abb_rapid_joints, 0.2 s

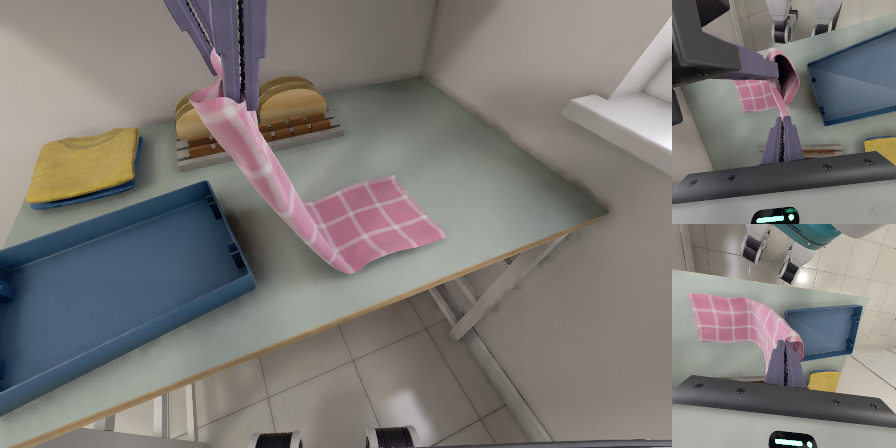R joints 127 7 -86 75 -53 94 -122, 391 69 280, 2 22 -98, -30 93 20, 3. L joints 124 29 -90 77 -58 100 72, 474 108 278, 5 -23 -97, -30 93 -23, 3. Torso joints 206. Base. Head -2 50. Camera 147 -3 390, 64 -2 -77, -4 -100 0
T_ROB_R: MoveAbsJ [127.0,6.9,-85.7,75.4,-53.1,93.6,-122.2], vmax, fine, tool0;
T_ROB_R: g_MoveTo 2.6;
T_ROB_L: MoveAbsJ [124.1,29.3,-89.9,76.9,-57.7,99.8,72.2], vmax, fine, tool0;
T_ROB_L: g_MoveTo 3.3;
Set_torso [205.8];
Set_base [0.0,0.0,0.0];
Set_head [-2.2,50.1];

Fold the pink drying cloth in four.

T_ROB_R: MoveAbsJ [124.5,12.4,-89.2,84.6,-55.3,89.0,-121.9], vmax, fine, tool0;
T_ROB_R: g_MoveTo 0.0;
T_ROB_L: MoveAbsJ [119.9,29.5,-90.9,81.8,-59.6,92.8,74.5], vmax, fine, tool0;
T_ROB_L: g_MoveTo 0.0;
Set_torso [204.4];
